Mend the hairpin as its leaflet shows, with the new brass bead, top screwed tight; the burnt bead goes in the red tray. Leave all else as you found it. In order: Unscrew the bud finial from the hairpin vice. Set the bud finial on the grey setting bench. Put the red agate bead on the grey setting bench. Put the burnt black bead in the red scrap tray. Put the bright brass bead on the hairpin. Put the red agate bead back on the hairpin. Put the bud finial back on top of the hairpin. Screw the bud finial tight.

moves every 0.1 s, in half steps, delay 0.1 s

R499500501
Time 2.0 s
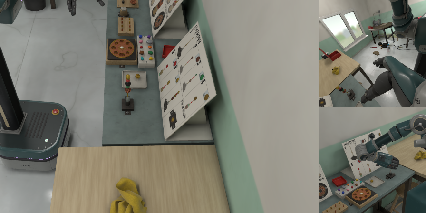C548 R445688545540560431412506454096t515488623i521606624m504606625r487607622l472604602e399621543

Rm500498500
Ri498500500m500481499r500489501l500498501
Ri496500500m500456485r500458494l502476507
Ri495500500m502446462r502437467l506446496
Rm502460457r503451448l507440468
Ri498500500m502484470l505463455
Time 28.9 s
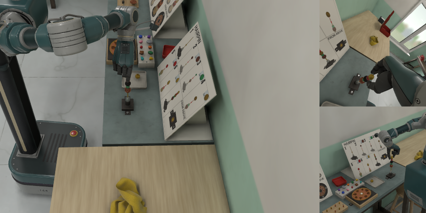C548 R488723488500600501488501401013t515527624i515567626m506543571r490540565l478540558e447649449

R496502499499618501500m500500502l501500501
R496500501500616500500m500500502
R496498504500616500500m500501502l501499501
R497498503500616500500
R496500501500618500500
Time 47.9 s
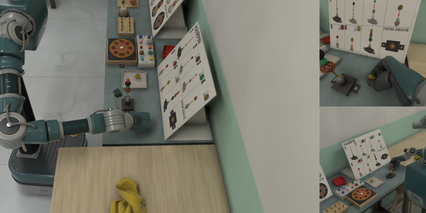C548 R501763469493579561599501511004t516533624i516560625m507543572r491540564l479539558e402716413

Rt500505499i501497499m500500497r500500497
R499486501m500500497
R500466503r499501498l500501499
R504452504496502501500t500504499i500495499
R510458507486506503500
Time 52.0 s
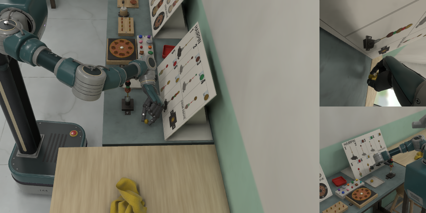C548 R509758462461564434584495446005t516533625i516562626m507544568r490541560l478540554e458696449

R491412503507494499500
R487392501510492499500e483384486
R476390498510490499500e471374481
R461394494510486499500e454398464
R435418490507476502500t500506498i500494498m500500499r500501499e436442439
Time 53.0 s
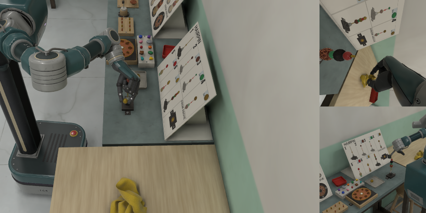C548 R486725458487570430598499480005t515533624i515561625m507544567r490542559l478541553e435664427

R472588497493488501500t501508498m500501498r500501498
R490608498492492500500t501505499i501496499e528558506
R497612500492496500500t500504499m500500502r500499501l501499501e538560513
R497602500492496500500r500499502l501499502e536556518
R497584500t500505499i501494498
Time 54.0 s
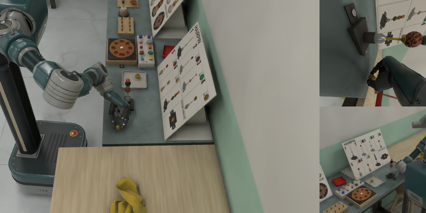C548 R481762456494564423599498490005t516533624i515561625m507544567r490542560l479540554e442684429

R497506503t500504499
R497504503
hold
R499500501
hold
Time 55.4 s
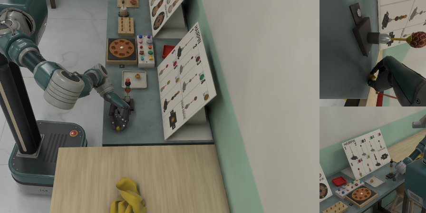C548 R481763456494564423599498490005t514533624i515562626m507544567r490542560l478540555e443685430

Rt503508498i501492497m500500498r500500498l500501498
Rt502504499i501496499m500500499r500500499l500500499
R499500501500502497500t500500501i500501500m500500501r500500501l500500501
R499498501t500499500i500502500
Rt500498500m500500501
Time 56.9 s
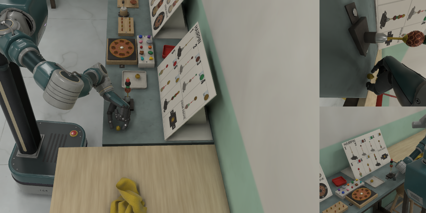C548 R480761456494564423599497489018t515523624i515570626m507542572r490540565l478541557e442684429

R498428518519508493500
R504430527527510493500m500501501
R509434533533514494500
R512434536534514492500
R511436537536514491500
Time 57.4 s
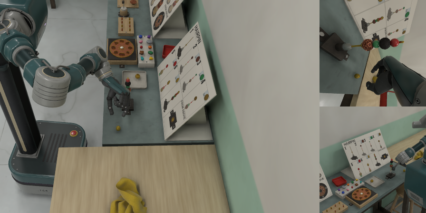C548 R481745461492577437598494481018t515524624i515570626m506544574r490540566l479540559e435676424

R509438536536514491500
R511440537536514491500
R511442540534514492500
R512446544534514492500
R513450548536514491500
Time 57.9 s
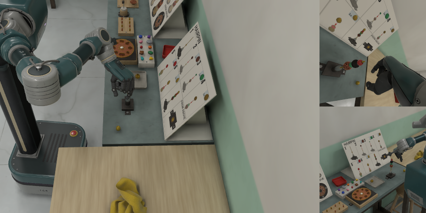C548 R484730471493593464595495468018t515524624i515570626m506544574r490540566l479540559e431672422

R515456553536514491500
R515460553536514491500
R512474547530512493500
R508498537523508495500
R504520524514506497500
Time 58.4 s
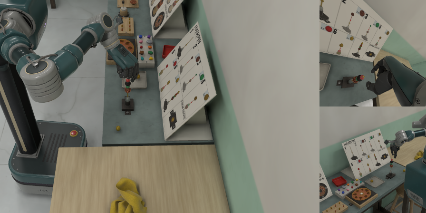C548 R488720484498600493590499456018t515524624i515570626m506544574r490540566l479540559e432670423

R501530513
R499528504
R499522501e499502499
R499512501e496500496
R497506503
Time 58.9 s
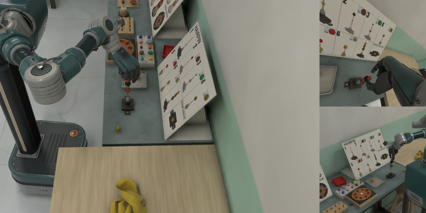C548 R489726487498600499589501453018t515524624i515570626m506544574r490540566l479540559e433672423

hold
R499502501
hold
hold
hold
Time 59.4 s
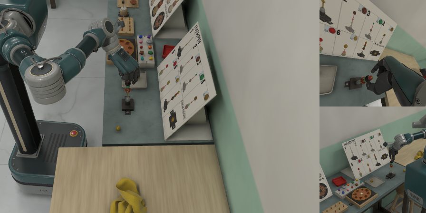C548 R489727487499600499589501454018t515524624i515570626m506544574r490540566l479540559e433672423

hold
hold
R499498501
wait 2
R497498503500502497500t500504500i500495500
R494498503500504497500
Rt499504500i500494500
Rt499504500i500494500
Ri501494500
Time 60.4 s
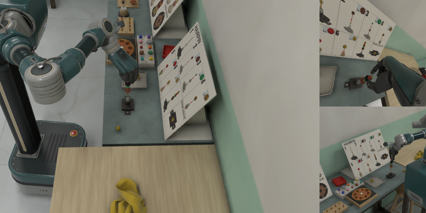C548 R488727487500600500588500452011t515528624i515564626m506544574r490540566l479540559e433672423

Rt500503500i501494500
Rt500504500i500494500
Rt500504500i500494500
Rt500502500i500496499
Rt501506498i502492497m500500498r500501498l500500499
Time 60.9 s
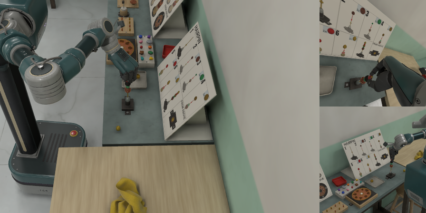C548 R488727487500600500588500452004t515532625i516558627m506544574r490540566l479540559e433672423

Rm500500497r500500497l501500497
Rt501509498i502490497m500500497r500500497
Ri501490497m500500497r500500497l501500498
R497496503m500500497r500500497l500500498
R497480503m500500497r500500497l500500498
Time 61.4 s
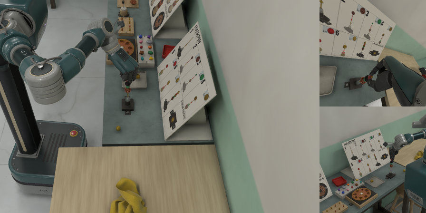C548 R488727487500600500588500452003t515532625i516557626m506544570r490540562l479540556e433672423

R496462501
R494448500m500500497r500501498l500501498
R489454491500496500500
R474488467499488501500m500500497
R466532444499478501500r499501499l500501499
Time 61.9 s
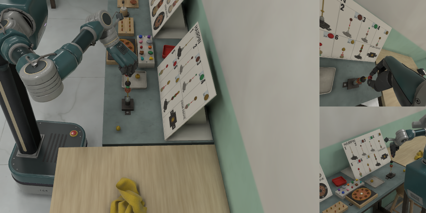C548 R487718486500600500589500454003t515532625i516557626m506544566r491541559l479541553e431669423

R480570439500474500500
R502588448500474500500
R516598456500474500500
R518598458500476500500e451538478
R516596456500476500500
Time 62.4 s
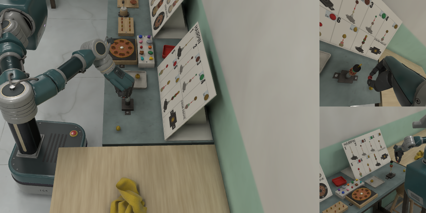C548 R486737472499600499597501474003t515532625i516557626m506544565r490541558l478541552e414681412

R513590462500478500500
R509582475501486499500
R506570489500494497500
R500552497
R499534501
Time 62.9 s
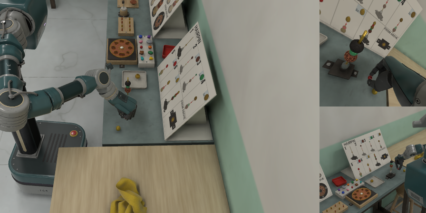C548 R489758465499600499599501486003t515532625i516557626m506544565r490541558l478541552e409687410

R497520503500500500500
R499514501
R499508501
R500504503
R499500504
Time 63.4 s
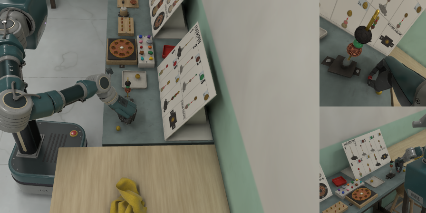C548 R489763465499600499599501487003t515532625i516557626m506544565r490541558l478541552e410689410

hold
hold
Ri501491497r500501499
R499498501500502500500t501504499i501496499
Rt500499500i501500500r500499500
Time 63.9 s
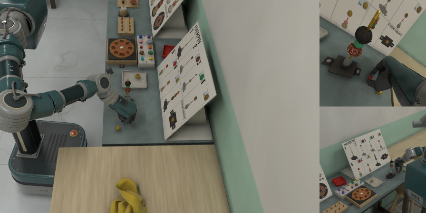C548 R489763465499600499599501487003t515532625i516557626m506544565r490542557l478541552e410689410

R497496503500502500500i500501500r500499501
Rt500499500i499502500
R499498501t500498500i499502500
Rt500497500i499503500
Rt500492499i499510499m500500502r500500502l500498502
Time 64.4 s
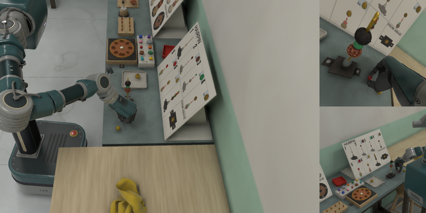C548 R489762465499600500599501485007t514529625i516559626m506544565r490541558l478541552e410689410

R497494503t501495499m500500504r500500504l500498504
R497474503t501498500r500499503l500500503
R497452503501502499500i500502500r500500502l500500503
R494438506503512497500m500500502r500500502l500500503
R489434508506522494500t500498500i500502500m500500502r500500502l500500502
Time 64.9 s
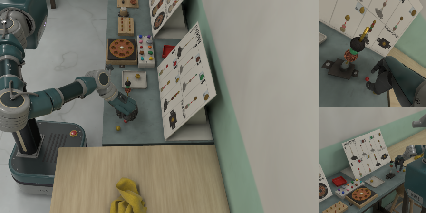C548 R488756465499600500599501484017t515525625i515569625m506544569r490541562l478540557e409688410

R483434511507530493500t500496500i500504500m500500502r500500502l501500502
R479436512510534493500m500500502r500500502
R477438514511538492500m500500502r500500502e494482500
R479438515511538492500m500500502l500499501
R481440518511538492500m500500502
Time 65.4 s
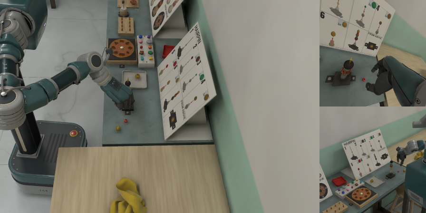C548 R484741468507599508590497457022t515521625i515573625m506544572r490541565l479540559e407685409

R485444525511538492500m500500502r500500501
R491448531511538492500
R495452538511538492500
R499456542513538493500
R502458548511538492500
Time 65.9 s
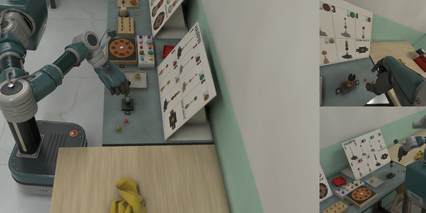C548 R482727474518597514571497430023t515521625i515573625m506544574r490540566l478539560e414680412

R506466550511538492500
R508478548510536493500
R512506538507524496500
R515532530504510499500
R515544519
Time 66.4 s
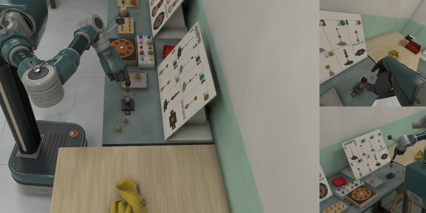C548 R485723485527595515549500413023t515521625i515573625m506544574r490540566l478539560e431674422

R511540512
R506528506
R501518504
R500510503
R499506504
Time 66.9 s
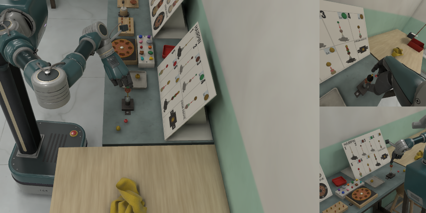C548 R488731487527595516549500413023t515521625i515573625m506544574r490540566l478539560e436678424

hold
R499500501
R499500501
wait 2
R497500503500502500500t500504500i500497500
R496500504500504500500t500506500i500495500
Ri500495500
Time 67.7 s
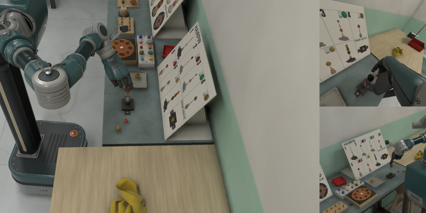C548 R488732487527595516549500413022t515522625i515573625m506544574r490540566l478539560e436678424

Rt500505500i500494500
Rt500505500i500495500
Rt500505500i500494500
Rt500504500i500494500
Ri500496500
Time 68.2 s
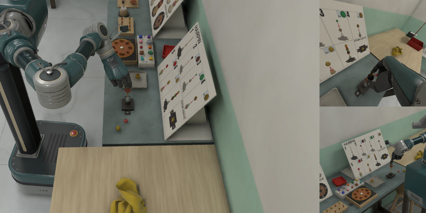C548 R487732487528595515548500412009t515530625i515564626m506544574r490540566l478539560e437678425

Rt500505498i501495498r500500499l501500499
Rt500509497i501492497m500500497r500500497l501500497
Rt501511497i502490497
Rm500500497r500500497l501500497
Rm500500497r500500497l501501497
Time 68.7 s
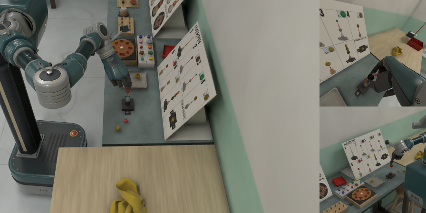C548 R487732487528595515548500412007t515531624i515562625m506544572r490540564l479539557e437678425

R497488503i501490497m500500497
R499472504m500500497r500500497l500500498
R500456503m500500497l500500498
R500450503m500500497r500501497l500500498
R500446506e494472500
